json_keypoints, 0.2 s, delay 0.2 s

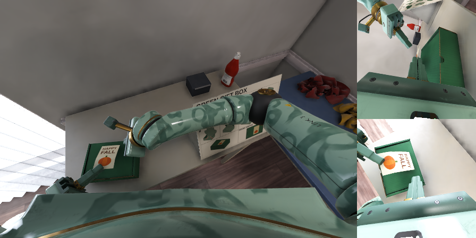R 323 176 129, 18 58 -79, 98 -6 18, 0. L 237 262 107, 72 -69 -11, -12 3 -99, 0. Base. Camera 149 -1 584, 50 -1 -87, -2 -100 0
{"right": {"points": [302.2, 106.0, 224.7, 313.5, 176.4, 127.6, 333.1, 175.3, 131.1]}, "left": {"points": [150.7, 345.1, 119.8, 235.6, 262.8, 97.1, 238.0, 262.2, 117.1]}, "base": [0.0, 0.0, 0.000]}

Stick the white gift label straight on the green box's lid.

{"right": {"points": [302.5, 138.6, 217.4, 313.7, 209.0, 120.4, 333.4, 207.8, 123.9]}, "left": {"points": [148.0, 345.2, 100.8, 233.0, 263.4, 76.8, 235.9, 263.0, 96.6]}, "base": [0.1, -0.2, 0.000]}
